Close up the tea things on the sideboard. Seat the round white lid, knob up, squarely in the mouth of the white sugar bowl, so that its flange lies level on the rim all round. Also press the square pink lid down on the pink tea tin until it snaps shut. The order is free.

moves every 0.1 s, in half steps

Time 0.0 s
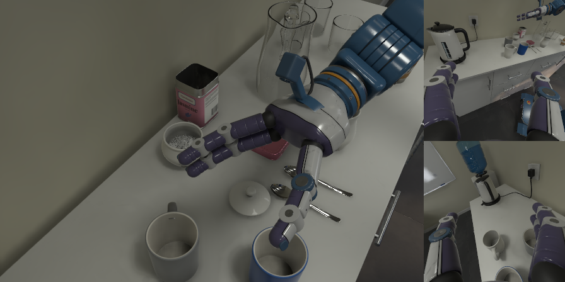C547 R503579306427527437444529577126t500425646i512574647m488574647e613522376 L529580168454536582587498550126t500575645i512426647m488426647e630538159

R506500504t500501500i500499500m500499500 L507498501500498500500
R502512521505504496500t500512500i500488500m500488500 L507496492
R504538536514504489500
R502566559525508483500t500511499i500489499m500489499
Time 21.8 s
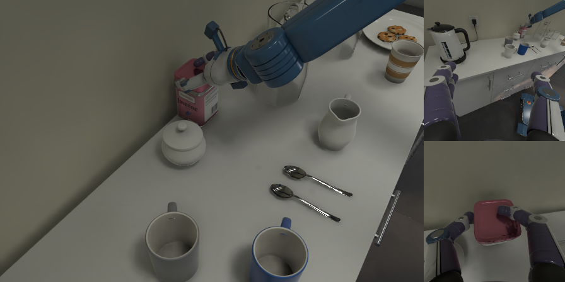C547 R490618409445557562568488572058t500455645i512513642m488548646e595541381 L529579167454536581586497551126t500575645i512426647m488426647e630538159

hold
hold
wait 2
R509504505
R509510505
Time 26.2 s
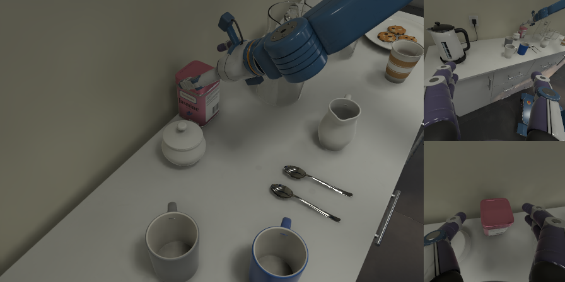C547 R497609401445557561568488572102t500441645i512557647m488562647e602537384 L529579167454536581586497551126t500575645i512426647m488426647e630538159

R568464447499502498500
R557474457i500501500
R541484474
R524492490
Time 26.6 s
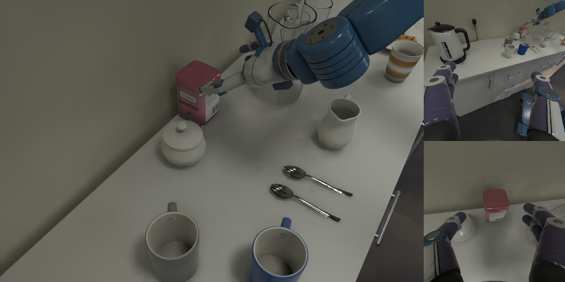C547 R506604391445557561568488572101t500440645i512558646m488559647e609533384 L529579167454536581586497551126t500575645i512426647m488426647e630538159

hold
hold
hold
hold
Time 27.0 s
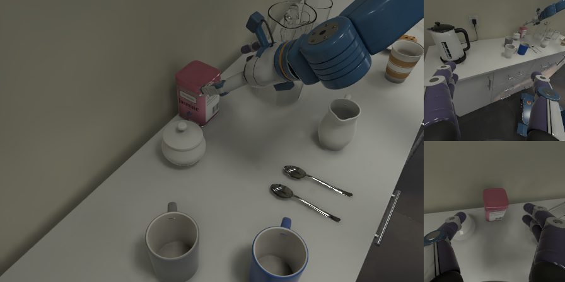C547 R506604391446557561568488572101t500440645i512558646m488559647e609532384 L529579167454536581586497551126t500575645i512426647m488426647e630538159

hold
hold
hold
hold
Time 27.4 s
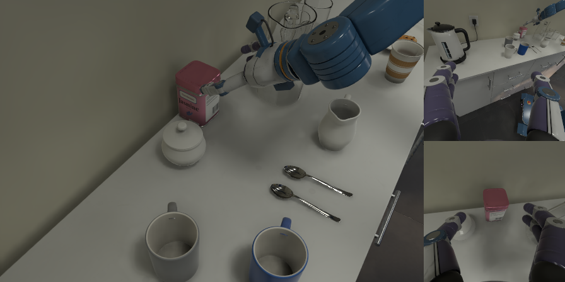C547 R506604391446557561568488572101t500440645i512558646m488559647e609532384 L529579167454536581586497551126t500575645i512426647m488426647e630538159

hold
hold
hold
hold
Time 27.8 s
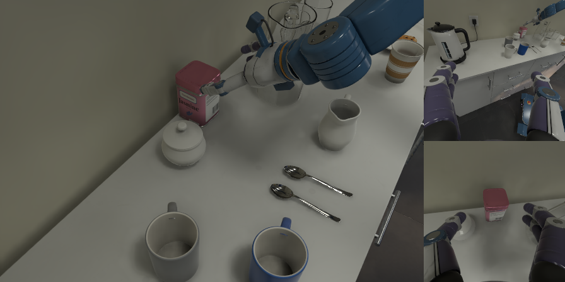C547 R506604391446557561568488572101t500440645i512558646m488559647e609532384 L529579167454536581586497551126t500575645i512426647m488426647e630538159

done
